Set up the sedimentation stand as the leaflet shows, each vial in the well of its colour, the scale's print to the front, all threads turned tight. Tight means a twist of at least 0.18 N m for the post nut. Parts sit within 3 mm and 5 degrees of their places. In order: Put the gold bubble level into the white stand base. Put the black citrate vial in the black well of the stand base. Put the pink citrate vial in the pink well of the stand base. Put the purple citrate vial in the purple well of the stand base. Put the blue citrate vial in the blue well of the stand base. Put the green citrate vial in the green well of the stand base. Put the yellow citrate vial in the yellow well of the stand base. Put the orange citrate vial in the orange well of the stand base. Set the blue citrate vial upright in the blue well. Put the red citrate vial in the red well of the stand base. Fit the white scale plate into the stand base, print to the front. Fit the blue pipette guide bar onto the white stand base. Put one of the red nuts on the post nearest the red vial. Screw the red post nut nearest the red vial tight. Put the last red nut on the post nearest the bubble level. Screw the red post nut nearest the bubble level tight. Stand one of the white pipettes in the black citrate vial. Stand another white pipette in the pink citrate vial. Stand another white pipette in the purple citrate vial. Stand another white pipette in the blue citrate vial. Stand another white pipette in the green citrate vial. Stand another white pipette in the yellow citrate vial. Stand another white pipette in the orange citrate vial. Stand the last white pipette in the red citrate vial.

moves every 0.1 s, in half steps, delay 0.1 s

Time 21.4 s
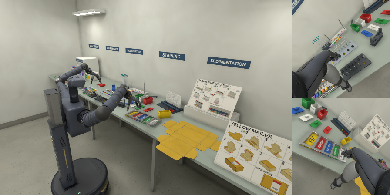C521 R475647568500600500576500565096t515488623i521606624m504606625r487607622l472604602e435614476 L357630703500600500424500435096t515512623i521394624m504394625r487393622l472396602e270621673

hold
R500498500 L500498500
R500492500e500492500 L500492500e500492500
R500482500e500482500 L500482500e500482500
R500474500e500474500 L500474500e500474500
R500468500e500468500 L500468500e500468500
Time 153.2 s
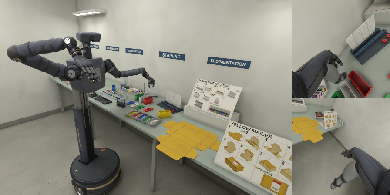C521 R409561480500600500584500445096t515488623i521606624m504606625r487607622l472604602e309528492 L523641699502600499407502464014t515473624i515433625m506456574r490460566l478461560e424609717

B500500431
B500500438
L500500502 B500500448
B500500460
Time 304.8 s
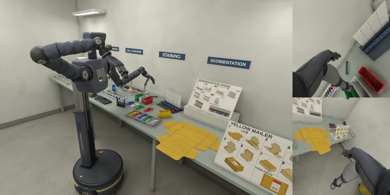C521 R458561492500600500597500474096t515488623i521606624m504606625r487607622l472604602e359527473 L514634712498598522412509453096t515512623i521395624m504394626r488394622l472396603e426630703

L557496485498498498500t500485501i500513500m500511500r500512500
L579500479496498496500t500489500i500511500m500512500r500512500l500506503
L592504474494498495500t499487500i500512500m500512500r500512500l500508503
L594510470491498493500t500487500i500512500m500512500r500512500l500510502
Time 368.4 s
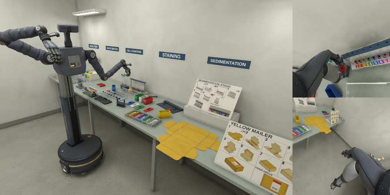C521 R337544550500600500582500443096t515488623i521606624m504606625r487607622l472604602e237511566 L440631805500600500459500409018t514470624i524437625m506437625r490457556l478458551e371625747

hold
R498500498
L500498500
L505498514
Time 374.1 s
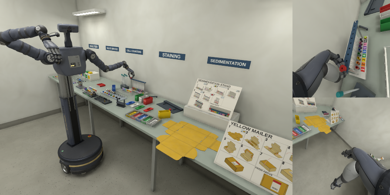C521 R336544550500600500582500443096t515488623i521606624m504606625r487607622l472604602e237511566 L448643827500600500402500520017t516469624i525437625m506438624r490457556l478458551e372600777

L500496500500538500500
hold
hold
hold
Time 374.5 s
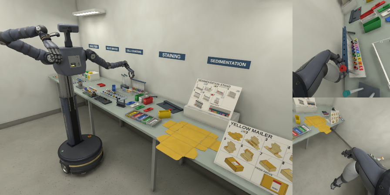C521 R337544550500600500582500443096t515488623i521606624m504606625r487607622l472604602e237511566 L448643827500600500407500536017t515469624i525437625m506438625r490457556l478458551e375594780

L500498500500496500500t499492498i499504499m500503499
L500498500500492500500t501500500i500501500m500501500
L500498500500480500500t500501500i500499500m500499500
L500498500500464500500t500502500i500497500m500497500
L500500500500446500500t500503500i500496500m500496500e471556470
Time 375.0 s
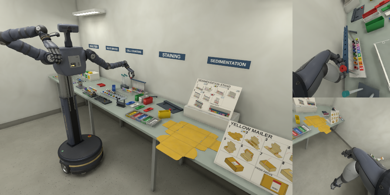C521 R337544550500600500582500443096t515488623i521606624m504606625r487607622l472604602e237511566 L448643827500600500403500525021t515472625i525436626m506437625r490457556l478458551e372599778

L498500500500430500500
L498500498500416500500
L500500498500408500500t500501500m500499500r500501502l500501501
L502502498500404498500i499499500m500498500r500502506l501502505e508544447
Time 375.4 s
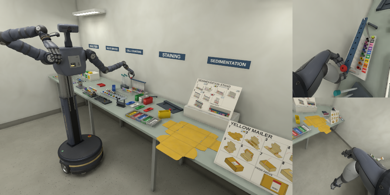C521 R336544550500600500582500443096t515488623i521606624m504606625r487607622l472604602e237511566 L448643827500600500404500471027t515474625i525432626m506433625r490457556l478458551e367612769

L502502500500404498500r500501504l500501503
L502500500500404500500l501502503
L502500500500404502500r500502504l501502503
L500500500500404502500
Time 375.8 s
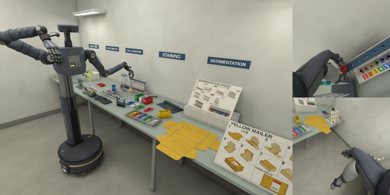C521 R336544550500600500582500443096t515488623i521606624m504606625r487607622l472604602e237511566 L448642827501600500446501416029t515475625i524431626m506431625r490459561l479461555e375616758

L500502500500402500500l500500502
L500500500498402500500r500500502l500500501
L500502500498408502500l500500501
L498502502500430502500r500499501l500500501
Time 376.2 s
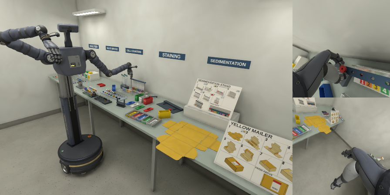C521 R336544550500600500582500443096t515488623i521606624m504606625r487607622l472604602e237511566 L448643827501600500515500401029t515475625i524431626m506431625r490461565l479462558e390610754

L498506502500456502500r500499501
L498504500498478502500l500499501
hold
hold
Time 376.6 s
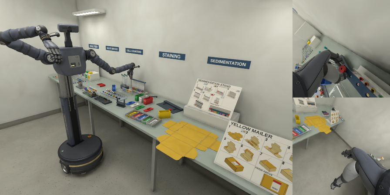C521 R337544550500600500582500443096t515488623i521606624m504606625r487607622l472604602e237511566 L448643827500600500542500409029t515475625i524431626m506431625r490460566l478461559e395605754

hold
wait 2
L500502500
L502502500
L502502500
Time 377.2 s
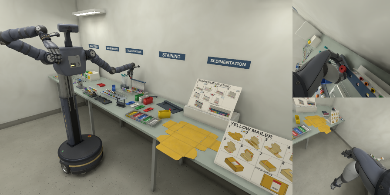C521 R337544550500600500582500443096t515488623i521606624m504606625r487607622l472604602e237511566 L448644827500600500542500409029t515475625i524431626m506431625r490460566l478461560e395605754

L500500500
hold
hold
L500500500500504500500t500494500i500506500m500504500
L500500498500508500500
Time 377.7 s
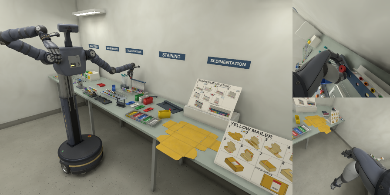C521 R337544550500600500582500443096t515488623i521606624m504606625r487607622l472604602e237511566 L448644827500600500541500409026t515474625i524433626m506432625r490460566l478461560e395605754

L500500498500516500500t500494500i500506500m500504500
L498500500500528500500t500500499i500504499m500504500
L498500502500550500500t500495499i499504499m500502500
L500500500500570500500t500485496i499507498m500505498r500500498l500500498e440544507
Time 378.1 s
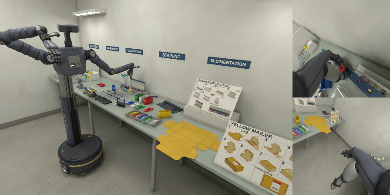C521 R337544550500600500582500443096t515488623i521606624m504606625r487607622l472604602e237511566 L448644827499600500520500402020t516471625i524438625m506436625r490460566l478461560e390610754

L500500500500588498500t501475492i498511497m500508496r500500497l501500497
L498500500500600498500t501473490i498512496m500510495r500500497
L498500502500604498500i498513496m500512495r500500497l501499497
L500500502500606500500r500500497
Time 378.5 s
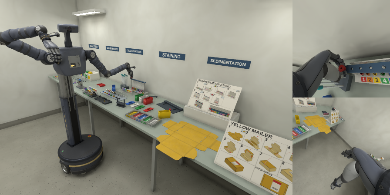C521 R336544550500600500582500443096t515488623i521606624m504606625r487607622l472604602e237511566 L448644826500600500452499412016t517468624i524439625m506436625r490460563l479460556e375617758

L500500502500606500500t500475491i498512496r500500497l500500498
L500500502500606498500t500477491m500511496r500500497l500500498
L500500502500606498500t500478492i498510496m500509496l500500498
L500500502498604498500t499480493i498509497r500499497l500499498
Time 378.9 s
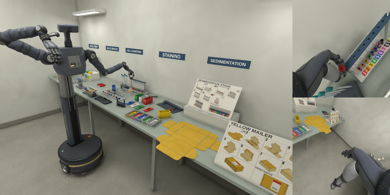C521 R336544550500600500582500443096t515488623i521606624m504606625r487607622l472604602e237511566 L448644826499600501404500472016t517469625i524439625m507436625r490460559l479460553e367611770

L500500502498590498500t499481494i498508497m499508497l500499498
L502498502500570498500t499482494
L502498502500540500500r499499499l500499499
hold
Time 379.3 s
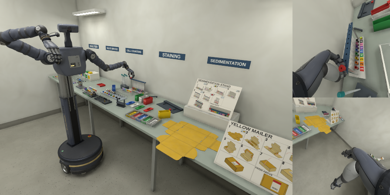C521 R336544550500600500582500443096t515488623i521606624m504606625r487607622l472604602e237511566 L448644826500600500403500523017t517469625i524438625m506436625r490459557l478459551e372600778

Lt498481493i498509497r499499499
Lt498480493i498510497r500499499
Lt499485495i499507498m500507497
L502498502500496500500t500495499i500503499m500502499
L502498502500490500500t500501500i500499500m500499500r500501500
L502498502500476500500t500502500i500498500m500498500
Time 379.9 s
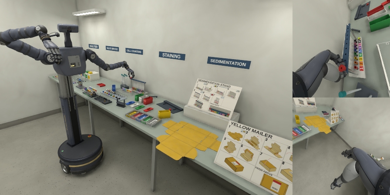C521 R336544550500600500582500443096t515488623i521606624m504606625r487607622l472604602e237511566 L448644827500600501402500522018t517470625i525438626m506436625r490458556l478458551e372600777

L502500500498460500500t500503500i500497500m500497500
L500500500498438500500t499503500i500496500m500496500
L500500500500420500500t499504500i499495500r500501502l500502504
L500502498500406500500t498503500r500501506l500501503e492554449
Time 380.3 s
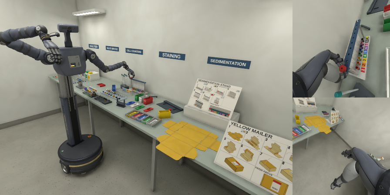C521 R337544550500600500582500443096t515488623i521606624m504606625r487607622l472604602e237511566 L448644827500600500401500486026t517474625i525434626m506432625r490459556l478458551e367609772

L502500498500396500500r500501505l501502505
L502500498500392500500t499500500l500500503
L502500500500392502500r500500502l500500503
L502502500500390502500r500500502l500500502
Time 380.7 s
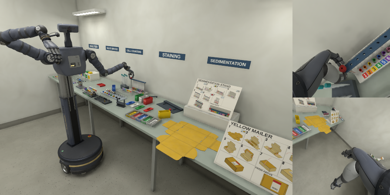C521 R336544550500600500582500443096t515488623i521606624m504606625r487607622l472604602e237511566 L448644827500600500438500422030t515476625i524431626m506431625r490460562l478460556e372616760

L502500500500390502500r500500502
L500500500500390502500r500500502l501500501
L500500500500396502500r500500502l501500501
L498498500500420502500r500500502
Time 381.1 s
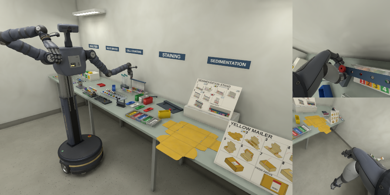C521 R337544550500600500582500443096t515488623i521606624m504606625r487607622l472604602e237511566 L448644827501600500513500401030t515476625i524431626m506431625r490460564l479460558e389610754

L498498500500448502500l500501501
L500500502500474500500t503499499
hold
L498502500
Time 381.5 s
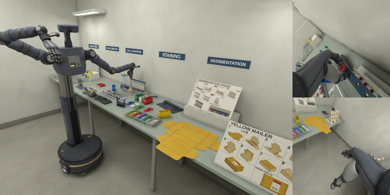C521 R337544550500600500582500443096t515488623i521606624m504606625r487607622l472604602e237511566 L448644827501600501545500411030t515475624i524431626m506431625r490460566l479461560e395605755

hold
Lt500497501i500505500m500504500
L500500500498504502500i500506500m500505500
L500500500498508502500t500496500i500506500m500505500
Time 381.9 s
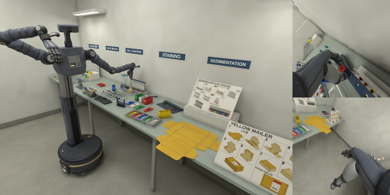C521 R336544550500600500582500443096t515488623i521606624m504606625r487607622l472604602e237511566 L448644827500600500545500410026t515474624i524433626m506433625r490460566l479461560e395605755

L500500500500518500500t500494500i500505500m500505500
L500500500500530498500t500498500i500501500m501500500
L500500500500550500500t500489497i499505498m500504498r500500499l500500499
L500502500500568500500t501480493i498510496m500508496r500500497l501500497
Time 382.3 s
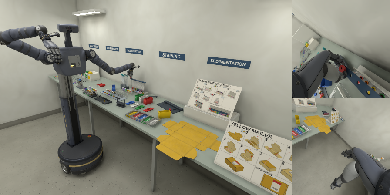C521 R337544550500600500582500443096t515488623i521606624m504606625r487607622l472604602e237511566 L448644827500600500528500404021t516472625i524437626m506436626r490460566l479461560e390610754

L498502500500586500500t502475490i498513495m499511495e429542514
L498500500500600500500r500500497l501499497
L498500502500606498500t501476491i498513496m499512495r500500497l501499497
L498500502500606498500r500500497
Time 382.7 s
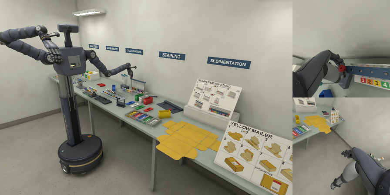C521 R337544550500600500582500443096t515488623i521606624m504606625r487607622l472604602e237511566 L448644826499600500463500407017t516469624i524438625m506437625r490460562l479461556e375617759

L498498502500606500500r500500497l500500498
L498500502500606500500
L498500504498606498500r500499497l500500498
L498500504498602498500
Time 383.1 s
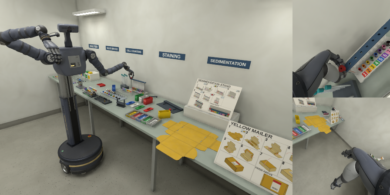C521 R337544550500600500582500443096t515488623i521606624m504606625r487607622l472604602e237511566 L448644826499600501408500460017t516470624i523439625m505438624r490460559l479460553e367611770

L500498504500588498500
L500498502500570498500t500476491r499499499l500499499
L502498502498540500500
L502498502498514500500
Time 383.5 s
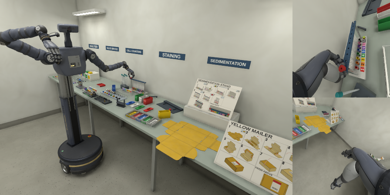C521 R336544550500600500582500443096t515488623i521606624m504606625r487607622l472604602e237511566 L448644826500600500402500518017t517470624i523438625m505438624r490459557l479460552e371600777

L502498502500502500500t499475491r500499499l500499499
hold
L500500500500500500500
hold
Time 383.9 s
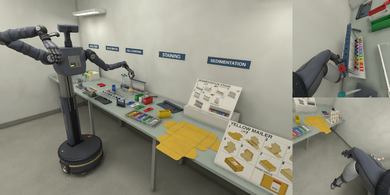C521 R336544550500600500582500443096t515488623i521606624m504606625r487607622l472604602e237511566 L448644826500600500402500521017t516470624i523439625m505438625r490458556l478458551e371600778

L500500502
hold
Lt499479493i499511496m500509496r500499500
L502500502500496500500t500491498i500504499m500504499
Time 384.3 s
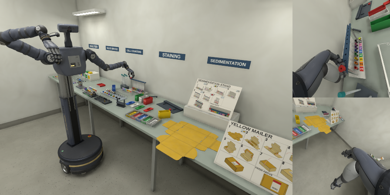C521 R337544550500600500582500443096t515488623i521606624m504606625r487607622l472604602e237511566 L448644826501600500402501521017t516470624i524439625m505438625r490458556l478458551e371600778

L502498504500492502500t500501500i500499500m500499500r500501500
L502498504498480502500t500501500i499498500m500498500r500501500
L502500502498464500500t500502500i499497500m500497500
L500502500500444500500t500503500i499496500m500496500
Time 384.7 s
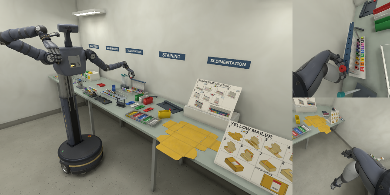C521 R337544550500600500582500443096t515488623i521606624m504606625r487607622l472604602e237511566 L448644827500600500400500507022t516473625i523436625m505435625r490458556l478458551e369603776

L500500498500426500500t499503500i500495500r500500503l500501503
L500500498500412500500r500501503
L500500498500402500500m501499500r500501507l501502506
L502500500500398500500m501499500l500501504e526534448
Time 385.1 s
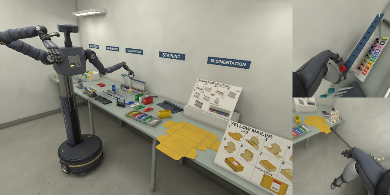C521 R336544550500600500582500443096t515488623i521606624m504606625r487607622l472604602e237511566 L448644827500600500415500447029t515476625i523431625m506432625r490459560l478460554e366613768

L502500500500396500500l500500503
L502502500500396502500r500500502l500500502
L500502500500396502500r500500502l501501502
L500500500500396502500r500500502l501500501
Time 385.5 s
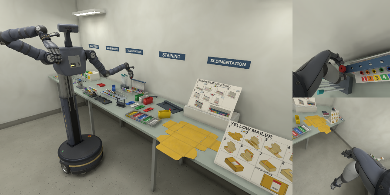C521 R337544550500600500582500443096t515488623i521606624m504606625r487607622l472604602e237511566 L448644827501600500475500403030t515476625i523431625m506432625r490460565l478461558e378616758

L500500500498396502500l501500501
L500498500500418502500l500500501
L498498500500446502500t500499500
L498500500500472502500
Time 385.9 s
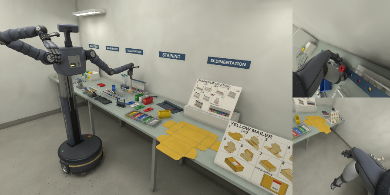C521 R337544550500600500582500443096t515488623i521606624m504606625r487607622l472604602e237511566 L448644827500600500534500406030t515476625i523431625m506432625r490460566l479461560e392607755

hold
hold
hold
L500502498498504500500t500497500i500503500m500502500
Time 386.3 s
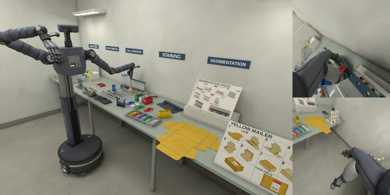C521 R336544550500600500582500443096t515488623i521606624m504606625r487607622l472604602e237511566 L448644827500600501538501408029t515475625i523431625m506432625r490460566l479461560e393606755

L500502498498508500500t500494500i500505500m500504500
L500500498500516500500i500505500m500504500
L500500500500530500500t500495500i500506500m500504500
L500500500500550500500t500499499i500502499m499500500e455532508
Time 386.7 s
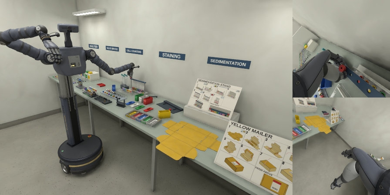C521 R337544550500600500582500443096t515488623i521606624m504606625r487607622l472604602e237511566 L448644826500600500526500403020t515471625i524435626m506435625r490460566l479461560e390609755

L500500500500570498500t500489497i499505498m500503499r500500499l500500499
L498502500500588498500t501480493i499509496m500508496r500500497l501500497
L498500500500598500500t502475490i498513496m500511495
L500500500500604500500t502476491r500500497l501499497
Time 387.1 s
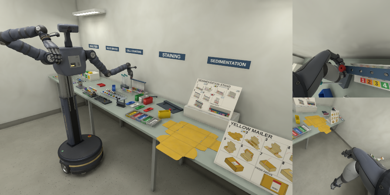C521 R336544550500600500582500443096t515488623i521606624m504606625r487607622l472604602e237511566 L448644826500600500466500406017t516468624i524437625m506436624r490460563l479461557e376616758

L500498502500606500500r500500497
L500498502500606498500r500500497l500500498
L502500502500606498500t501477491r500500497l500500498
L502500500500606500500
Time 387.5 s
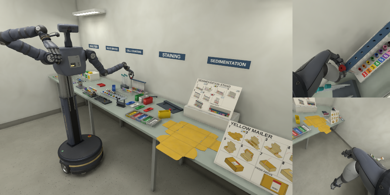C521 R336544550500600500582500443096t515488623i521606624m504606625r487607622l472604602e237511566 L448644826500600500409500458017t516468624i524437625m506437624r490460560l479460554e366612769

L502498500498604500500t501476491r500499497l500499498
L502498500498590498500
L504498500500570498500
L502498498500540498500r499499498l500499498
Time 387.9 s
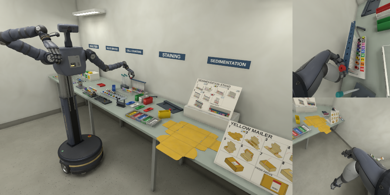C521 R336544550500600500582500443096t515488623i521606624m504606625r487607622l472604602e237511566 L448644827500600500402500522017t517468624i524437625m506437624r490459557l479459552e371599778

hold
L504498498500502500500
hold
Lt499482493i499509497m500507497r500499500
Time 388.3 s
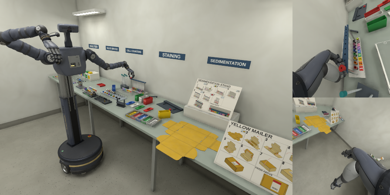C521 R336544550500600500582500443096t515488623i521606624m504606625r487607622l472604602e237511566 L448644827500600500404500528017t516468624i524437625m506437624r490458556l478458551e372597779

L502498498500496500500t500494498i500503499m500502499
L502498498500490500500t500501500i500499500m500499500r500501500
L502498500500476500500t500501500i499497500m500498500r500501500
L502498500500460500500t500502500i499496500m500497500
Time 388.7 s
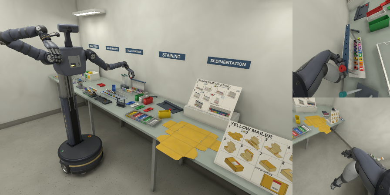C521 R337544550500600500582500443096t515488623i521606624m504606625r487607622l472604602e237511566 L448644827500600500402500520021t516472625i524436625m506436624r490459556l478458551e371600778

L500500498500438502500t501502500i500496500m500496500
L500502498500420502500m500499500e473558462
L500502498500406500500
L502500498500396500500t500502500m500500501r500500503l500500502
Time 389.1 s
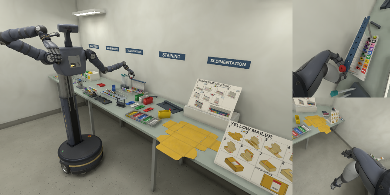C521 R336544550500600500582500442096t515488623i521606624m504606625r487607622l472604602e237511566 L448644826499600500406499465026t517474624i524432625m506433624r490459556l478458551e365611771

L502500498500392500500t499502500m500499501r500501504l500501503
L500500500500392500500m500498500r500499505l501502506
L500500500500390500500t499500500r500501505l500501504
L502502500500390502500t499500500m500499500r500501504l500500503
